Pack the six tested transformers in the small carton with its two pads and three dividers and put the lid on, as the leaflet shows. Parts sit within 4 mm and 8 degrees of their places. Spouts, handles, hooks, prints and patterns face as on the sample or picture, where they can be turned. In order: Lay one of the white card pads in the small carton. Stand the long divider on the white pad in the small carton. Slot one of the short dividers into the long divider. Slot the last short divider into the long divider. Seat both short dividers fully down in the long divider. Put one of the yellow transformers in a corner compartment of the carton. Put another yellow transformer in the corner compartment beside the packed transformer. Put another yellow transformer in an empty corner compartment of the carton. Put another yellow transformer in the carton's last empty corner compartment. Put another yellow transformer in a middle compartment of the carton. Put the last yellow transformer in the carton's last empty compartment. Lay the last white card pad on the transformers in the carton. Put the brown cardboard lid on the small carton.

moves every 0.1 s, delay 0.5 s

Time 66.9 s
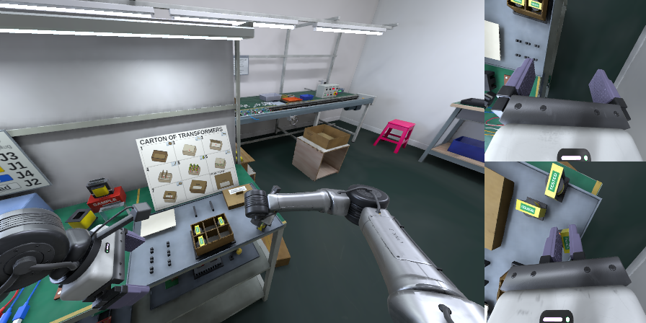C534 R525634355525589538584500445015e595591334 L449587289533591525550506413094e398571209

R454489488500467500500
R453493488500467500500
R455498488500468500500e477498504
R461502489500472501500
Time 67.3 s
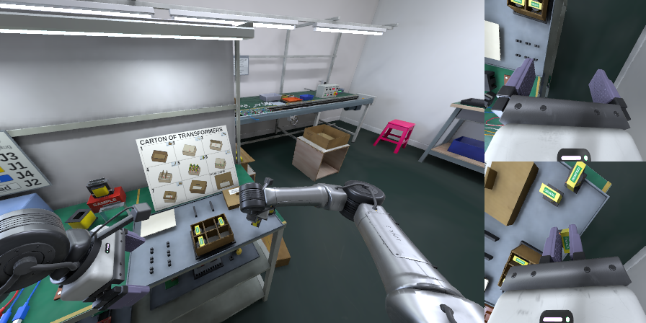C533 R516624353516589543594500465015e591588336 L449588289533591525550506413094e398571209

R470504491500478501500
R482505495500486500500
R491504498500493500500
hold
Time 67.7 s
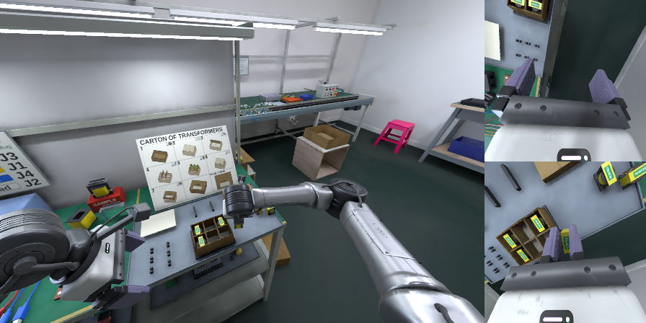C533 R496620348494589545599499513015e580588338 L449588289533591525550506413094e398571209

hold
hold
hold
R500506500
